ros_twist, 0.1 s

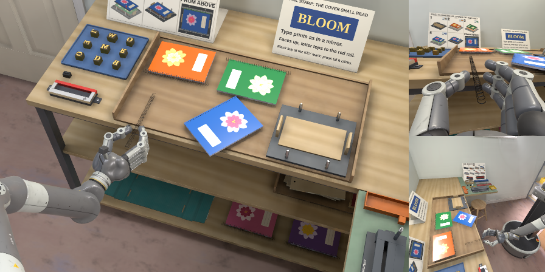R 794 175 15, 99 -15 0, -15 -99 0, 28, tips 0 -27 176, 30 25 178, 0 24 178, -30 24 178. Base. Camera -32 -344 1303, 56 19 -81, 32 -95 -1

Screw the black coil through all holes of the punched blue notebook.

twist: {linear: {x: 0.000, y: 0.000, z: 0.000}, angular: {x: 0.00, y: 0.00, z: 0.00}}
gripper: {position: 0.020}
thumb: {thumb_x: 0.000, thumb_y: 0.000, thumb_z: 0.000}
index: {index_x: 0.000, index_y: 0.000, index_z: 0.000}
middle: {middle_x: 0.000, middle_y: -0.013, middle_z: 0.000}
ring: {ring_x: 0.000, ring_y: -0.012, ring_z: 0.000}
cmd_vel: {linear: {x: 0.000, y: 0.000}, angular: {z: 0.00}}
